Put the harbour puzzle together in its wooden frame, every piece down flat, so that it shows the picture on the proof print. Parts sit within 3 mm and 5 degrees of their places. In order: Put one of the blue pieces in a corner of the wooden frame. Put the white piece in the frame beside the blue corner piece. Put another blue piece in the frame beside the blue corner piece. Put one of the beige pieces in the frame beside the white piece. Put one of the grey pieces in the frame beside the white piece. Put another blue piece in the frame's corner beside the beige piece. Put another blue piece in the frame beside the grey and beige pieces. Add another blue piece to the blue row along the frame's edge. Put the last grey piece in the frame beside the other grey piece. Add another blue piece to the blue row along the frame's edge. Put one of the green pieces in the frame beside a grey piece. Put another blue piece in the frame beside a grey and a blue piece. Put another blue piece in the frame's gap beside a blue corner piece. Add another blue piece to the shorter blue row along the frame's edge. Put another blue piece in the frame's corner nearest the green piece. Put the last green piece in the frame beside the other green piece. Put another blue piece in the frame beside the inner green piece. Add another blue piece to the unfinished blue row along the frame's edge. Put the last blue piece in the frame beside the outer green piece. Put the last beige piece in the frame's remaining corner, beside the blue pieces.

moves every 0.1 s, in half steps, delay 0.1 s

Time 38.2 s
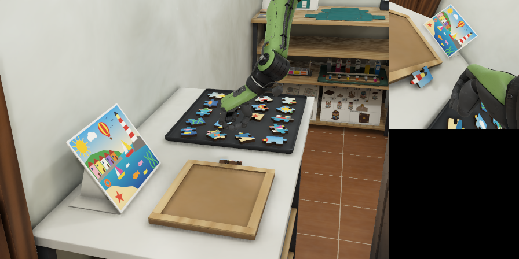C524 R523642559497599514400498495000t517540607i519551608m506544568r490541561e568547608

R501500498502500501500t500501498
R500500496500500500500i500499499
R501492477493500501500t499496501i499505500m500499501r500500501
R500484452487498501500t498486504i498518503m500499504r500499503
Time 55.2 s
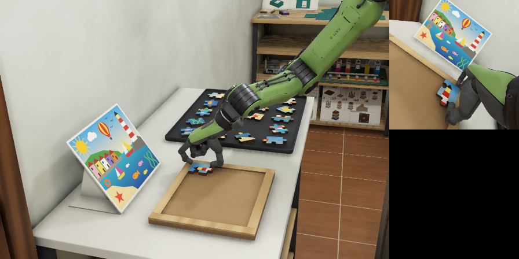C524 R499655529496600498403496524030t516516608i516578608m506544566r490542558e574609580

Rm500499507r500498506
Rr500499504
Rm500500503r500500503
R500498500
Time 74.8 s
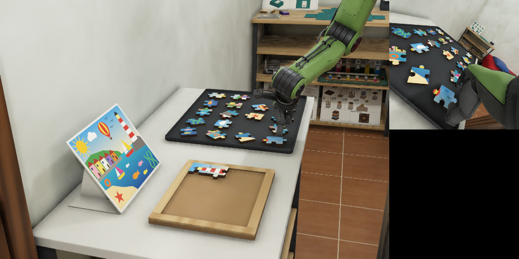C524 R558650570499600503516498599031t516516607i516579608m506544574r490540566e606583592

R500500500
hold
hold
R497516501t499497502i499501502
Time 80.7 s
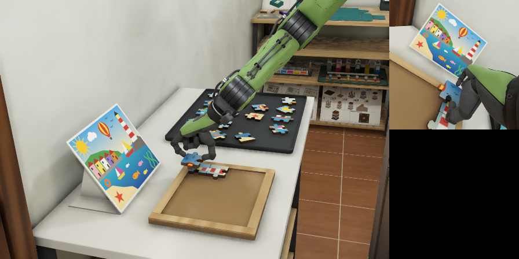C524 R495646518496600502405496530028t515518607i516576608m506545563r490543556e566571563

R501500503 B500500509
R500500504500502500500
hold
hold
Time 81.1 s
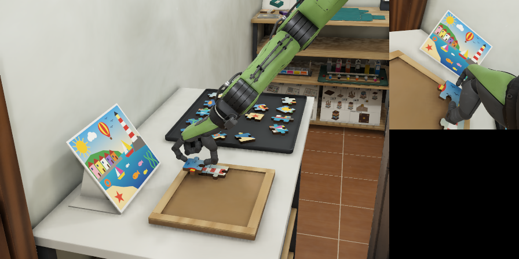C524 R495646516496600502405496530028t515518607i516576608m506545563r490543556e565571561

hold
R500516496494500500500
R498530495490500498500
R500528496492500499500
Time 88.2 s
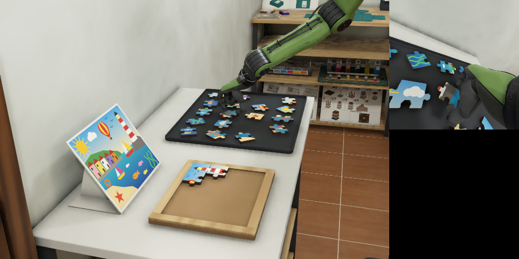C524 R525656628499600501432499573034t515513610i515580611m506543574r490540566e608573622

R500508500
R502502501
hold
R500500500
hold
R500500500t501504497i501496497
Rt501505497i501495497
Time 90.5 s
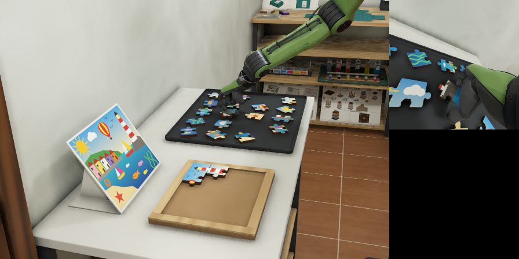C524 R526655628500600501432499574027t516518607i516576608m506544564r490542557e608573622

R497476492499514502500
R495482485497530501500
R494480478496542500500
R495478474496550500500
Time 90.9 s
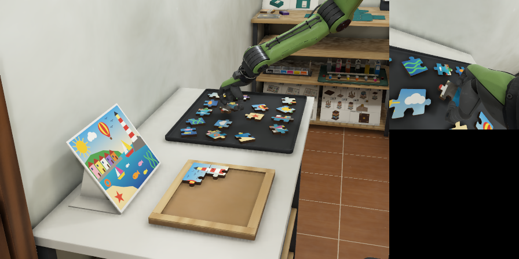C524 R525651626499600500444499583028t516518607i516576608m506545563r490542556e607573622

R503480467494554498500
R511484461494556498500
R517488457495554496500
R517488457498546495500
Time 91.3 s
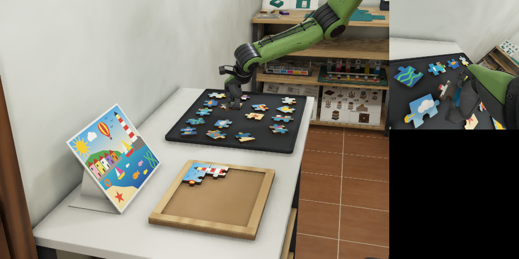C524 R527646617499600496488504599028t517518607i516576608m506545563r490542556e600576612

R513488462498538495500
R510490470499528497500
R507494483501514498500
R502498494500504500500
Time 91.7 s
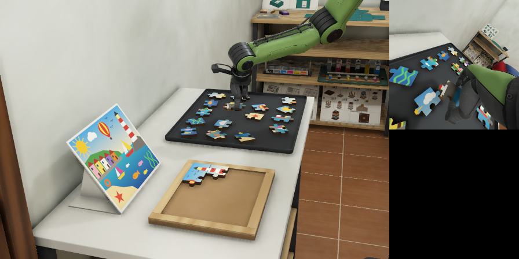C524 R529644611500600495509505600028t517518607i516576608m506545563r490542556e597578607

hold
hold
hold
R500500500
B500500507
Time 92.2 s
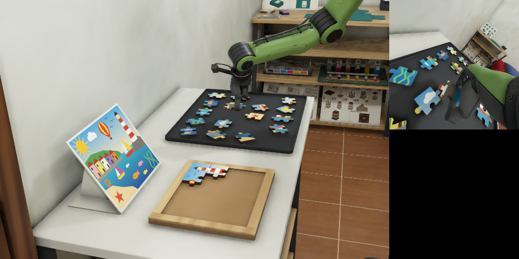C524 R529644611500600495509505599028t517518607i516576608m506545563r490542556e597578606

B500500520
B500500536
B500500548
R500498496 B500500558
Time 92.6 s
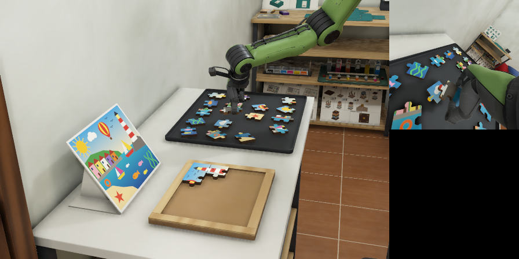C524 R523644598500600495500505600028t517518607i516576608m506545563r490542556e591578600

B500500566
B500500572
B500500573
B500500570
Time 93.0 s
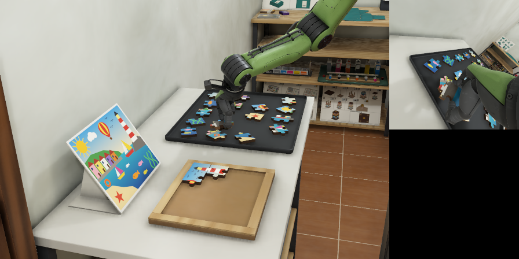C524 R515644566501600495478505598028t517518607i516576608m506545563r490542556e581578583

B500500565
R500500500 B500500559
B500500549
B500500536
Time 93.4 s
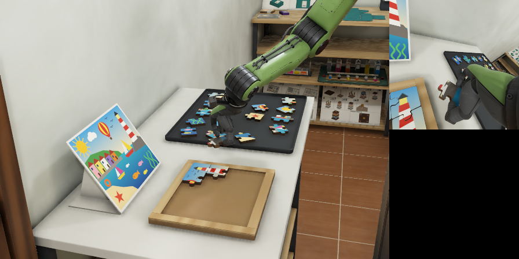C524 R514644539502600496461505592028t517518607i516576608m506545563r490542556e575578568

B500500522
hold
R501502503
hold
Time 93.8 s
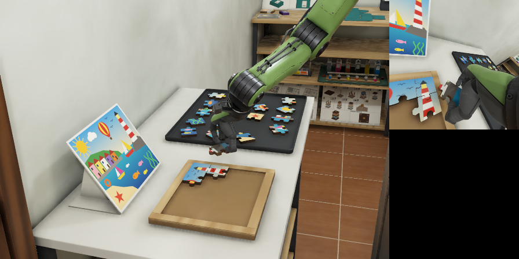C524 R514644534502600496457505590028t517518607i516576608m506545563r490542556e574578565

R500500500
hold
hold
R501500498500502500500
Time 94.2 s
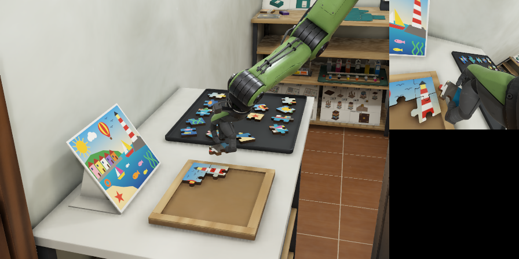C524 R514644534502600496458505590028t517518607i516576608m506545563r490542556e575578565

R503502493500512500500
R509504484498524499500
R513506473500536500500
R515508467501544498500
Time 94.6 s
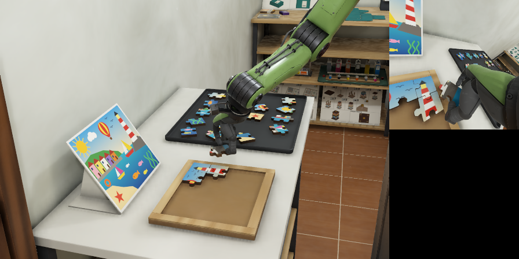C524 R515645531502600495474506596028t517518607i516576608m506545563r490542556e574578558

R520506463503550499500
R523504460504550500500
R524502462506546500500
R523500466508542501500
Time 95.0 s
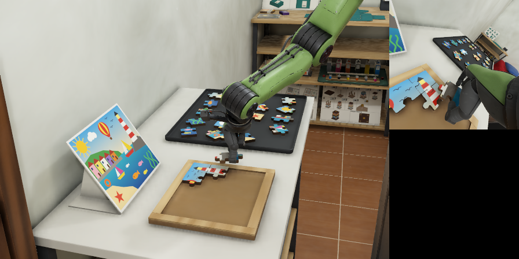C524 R519647523500600497506503600028t517518607i516576608m506545563r490542556e572577546

R518498471508534501500
R514498476506524500500
R509498489504512502500
R503500497
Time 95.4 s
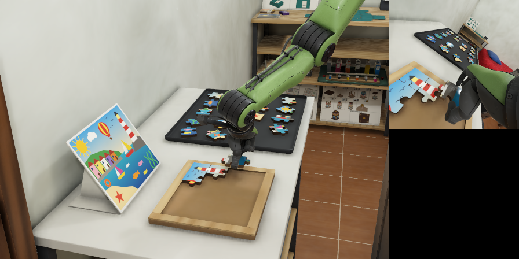C524 R523646517499600502529498596028t517518607i516576608m506545563r490542556e570574534

R500500500500500500500
hold
R500502500
R500516500497500501500
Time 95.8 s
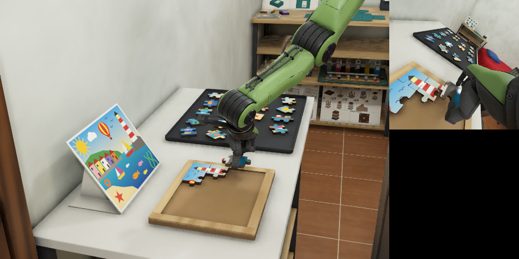C524 R523647518499600502529498596028t517518607i516576608m506545563r490542556e570574534

R499528497495498502500
R499526497
R500518500497500501500
R500510500
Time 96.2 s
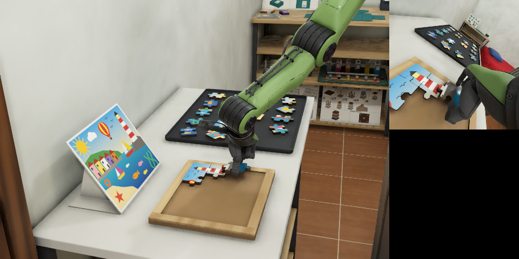C524 R523652517498600500529501596028t517518607i516576608m506545563r490542556e570574533

R499506497
R499506497
R500506500
R502504501500500500500
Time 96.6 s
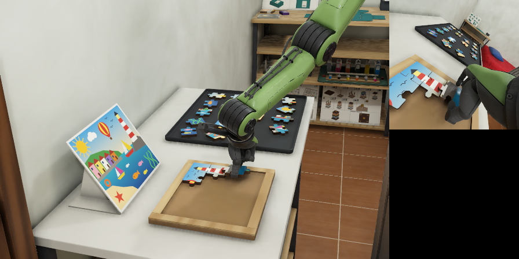C524 R523653517498600499529502596028t517518607i516576608m506545563r490542556e570573532

R500504500
R500504500
R500504500498498499500
R500504500
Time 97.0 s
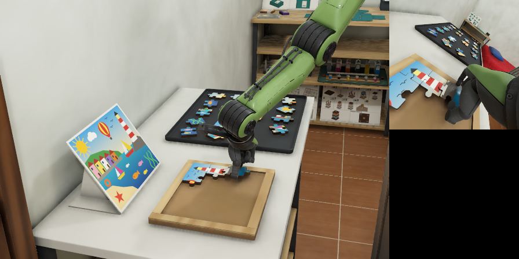C524 R523654517498600498529502596028t517518607i516576608m506545563r490542556e570573531

R499504502500500500500
hold
hold
hold
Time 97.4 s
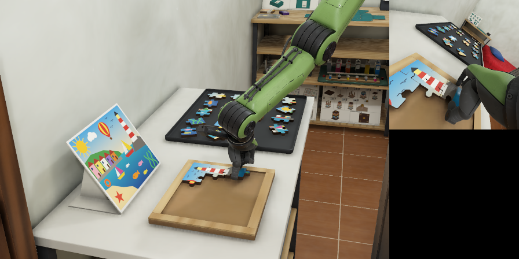C524 R523655517498600498529502596028t517518607i516576608m506545563r490542556e569573531

hold
Rt500504498i501495499
Rt501500500i500499500
Rt500498500i500502500
Rt499497501
Rm500500501
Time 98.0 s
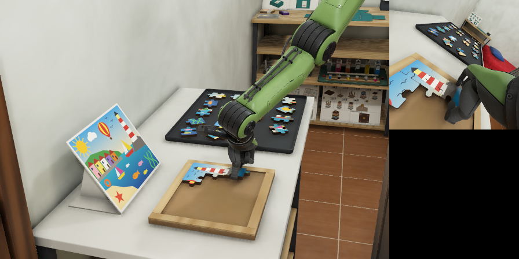C524 R523655517498600498529502596029t517517607i516577608m506545563r490542556e569573531

Rm500499505r500499504
Rm500498507r500498506
Rm500499507r500498507
Rt500500499m500500506r500499505
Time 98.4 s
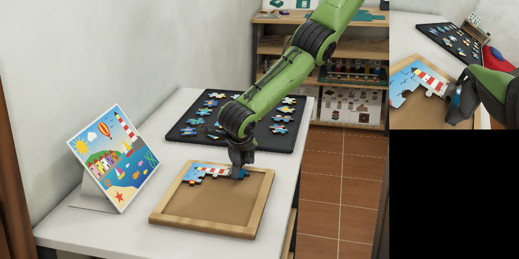C524 R523655517498600498529502596031t516515608i516578608m506543569r490541561e569573531

Rr500500504
hold
R500494500
R501482498502500501500m500500501
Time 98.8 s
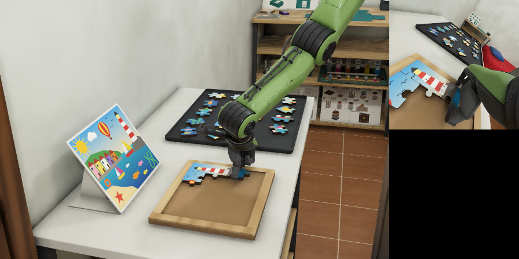C524 R523655517498600498529502596031t516515607i516578608m506543573r490540566e569573531

R492476503503498499500
R480476511503496499500
R474482517501496498500
R475492520501494498500
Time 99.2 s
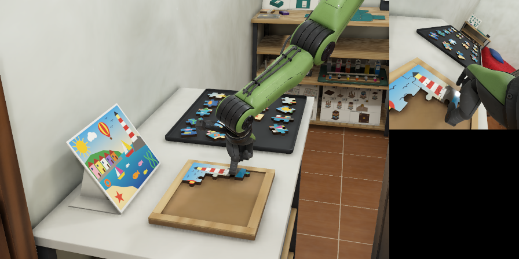C524 R520650519499600500527501596031t516515607i516578608m506543574r490540566e568572533

R482498517500494500500
R492498510
hold
hold
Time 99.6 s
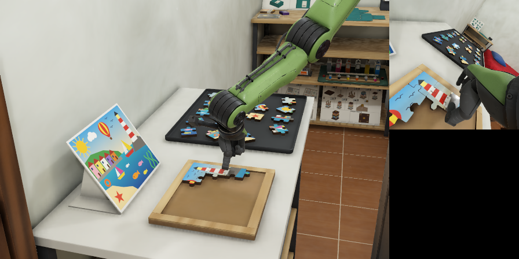C524 R517649522499600500524500597031t516515607i516578608m506543574r490540566e567572535

hold
B500500497
B500500488
B500500475
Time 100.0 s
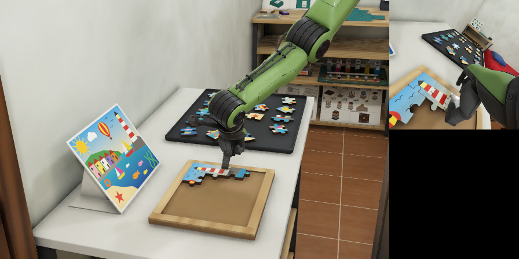C524 R517649523499600500524500597031t516515607i516578608m506543574r490540566e567572535

B500500462
R499502502 B500500451
B500500442
R499500502 B500500434
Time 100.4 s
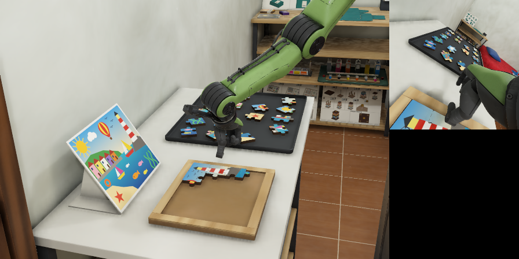C524 R515649545499600500539500592031t516515607i516578608m506543574r490540566e566572550

B500500429
B500500426
B500500425
B500500426
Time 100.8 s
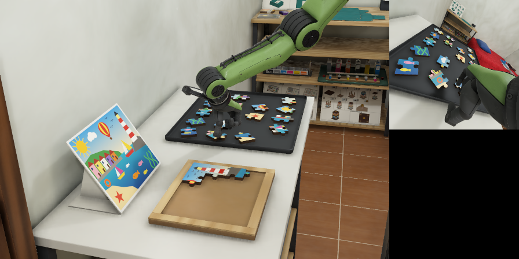C524 R519649578499600500558500581031t516515607i516578608m506543574r490540566e570572571

B500500430
B500500436
B500500444
B500500454
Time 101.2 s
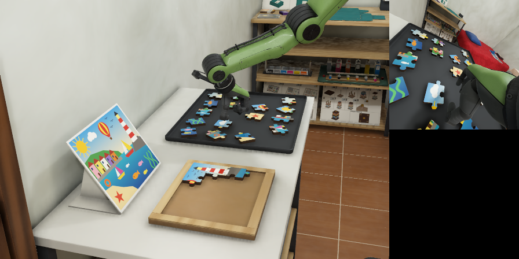C524 R527649603499600500572500570031t516515607i516578608m506543574r490540566e575572585

B500500466
R501498498 B500500478
R500498496 B500500491
hold
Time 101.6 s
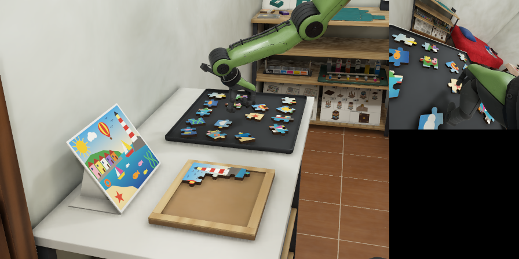C524 R533649615499600500578501563031t516515607i516578608m506543574r490540566e581572595

hold
hold
hold
R493488523500496500500
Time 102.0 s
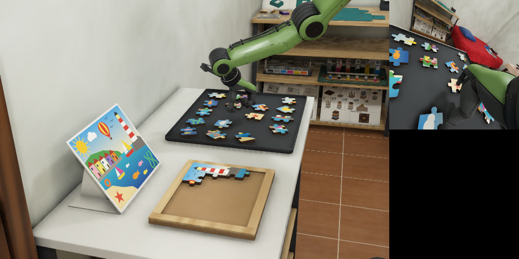C524 R533649615499600500578501563031t516515607i516578608m506543574r490540566e581572595

R484476550499490497500
R478464571499486497500
R473456582499482497500
R471450592499480497500
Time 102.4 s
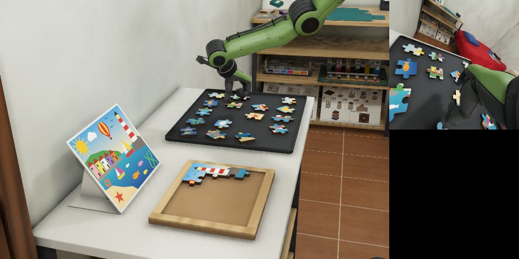C524 R529642629501600499571500571031t516515607i516578608m506543574r490540566e578567602

R474446595499478497500
R476442596499478497500
R476440596501478498500
R477440594501476498500
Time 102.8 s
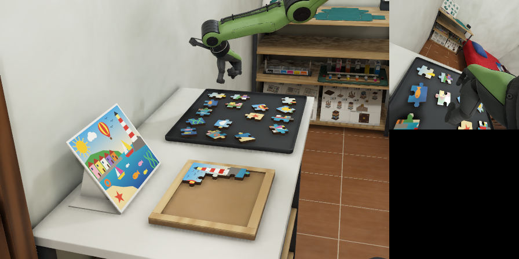C524 R523629650503600499558499581031t516515607i516578608m506543574r490540566e575559612

R480440591503476499500
R483442584503478499500
R485446574502480501500
R489456558504484502500
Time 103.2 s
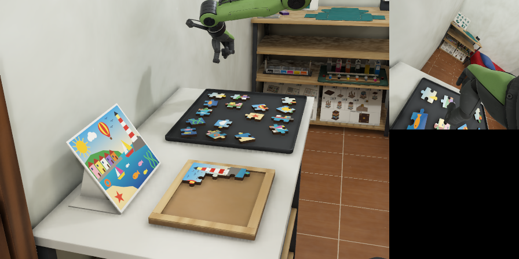C524 R519617669504600500543498590031t516515607i516578608m506543574r490540566e574552621

R493466543504488502500
R497482523502492501500
R500494506
hold
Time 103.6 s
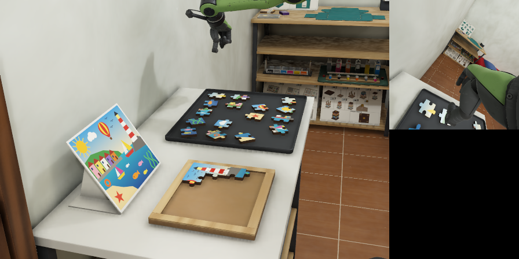C524 R518612675504600502538497593031t516515607i516578608m506543574r490540566e575549624

hold
hold
R501506498e500506500
R501518498e500518500
R500532500e498530499
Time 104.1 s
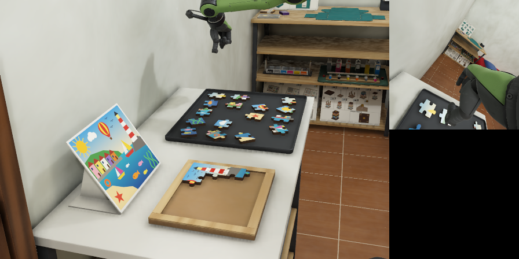C524 R518614675504600502538497593031t516515607i516578608m506543574r490540566e575551623

R500544500e498538499
R498546499e499542497
R500548500e498544499
R500544500e500544500
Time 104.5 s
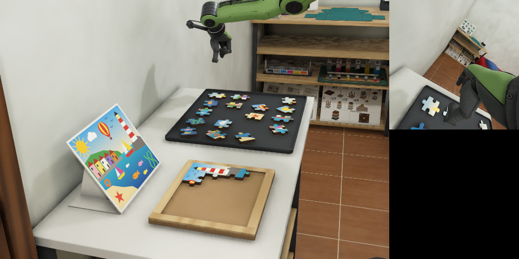C524 R518625675504600502538497593031t516515607i516578608m506543574r490540566e575560623

R500542500e500544500
R500544500e500544500
R500544500e500544500
R498544499e500544500
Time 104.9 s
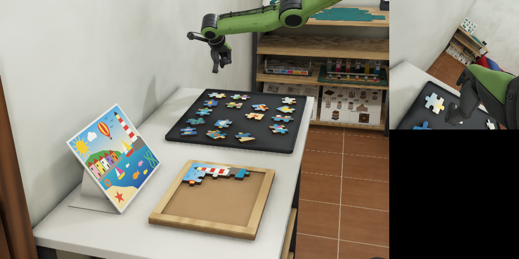C524 R518635675504600502538497593031t516515607i516578608m506543574r490540566e575570623

R498542499e500542500
R500544500e500544500
R500544500e500544500
R500542500e500544500
